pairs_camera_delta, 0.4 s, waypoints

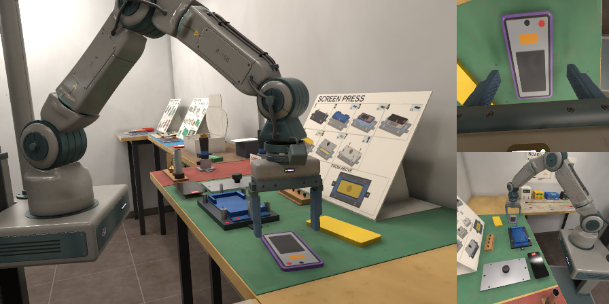R 103 131 651, 5 98 17, -98 8 -16, 95. Base. Camera 283, -6 -99 -16

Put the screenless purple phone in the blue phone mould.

position x=+1 y=+11 z=+0 rotation rx=-0.7 ry=+0.4 rz=-0.1 | base forward=+0 left=+0 turn_left=+0.0
